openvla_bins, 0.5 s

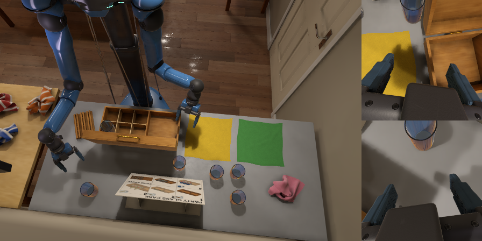R -577 232 1296, 29 71 64, -82 53 -22, 94. L 30 6 1343, -23 80 55, -91 -38 17, 94. Base. Camera 2255, 0 -39 -92

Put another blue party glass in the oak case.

154 188 119 128 128 128 255 128 128 128 128 128 128 255 128 128 128
